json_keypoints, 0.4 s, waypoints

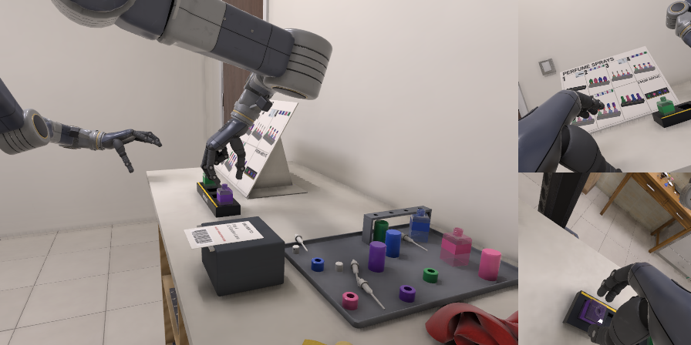R 472 -175 935, 7 -9 -99, -64 76 -11, 39, tips 15 19 124, 24 74 125, 7 74 125, -10 42 57, -22 41 51. L 604 199 929, 16 -73 -66, -57 48 -66, 96, tips 15 12 123, 21 -106 124, 4 -106 125, -13 -107 122, -28 -104 102. Base. Camera -263 -584 1149, 89 39 -24, 41 -91 1
{"right": {"points": [463.7, -164.7, 1053.8, 491.5, -197.7, 938.0, 453.3, -152.7, 931.2], "thumb": [15.0, 19.5, 124.4], "index": [24.2, 73.7, 125.4], "middle": [6.7, 74.1, 125.4], "ring": [-9.7, 42.1, 56.6], "little": [-21.8, 41.4, 51.3]}, "left": {"points": [585.7, 287.1, 1008.4, 571.1, 227.0, 890.3, 637.6, 171.4, 967.4], "thumb": [15.1, 12.0, 123.1], "index": [21.1, -105.7, 124.2], "middle": [4.0, -106.2, 125.3], "ring": [-12.5, -106.9, 121.6], "little": [-28.1, -104.4, 102.2]}, "base": [0.0, 0.0, 0.000]}

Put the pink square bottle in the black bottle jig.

{"right": {"points": [443.9, -322.3, 1068.9, 460.9, -363.5, 952.4, 446.0, -297.5, 946.7], "thumb": [15.1, 15.0, 124.4], "index": [24.2, 77.9, 125.3], "middle": [6.7, 78.2, 125.3], "ring": [-9.6, 40.4, 65.5], "little": [-20.9, 39.5, 58.4]}, "left": {"points": [585.3, 285.7, 1008.9, 570.8, 225.8, 890.7, 637.3, 170.0, 967.7]}, "base": [0.0, 0.1, 0.000]}
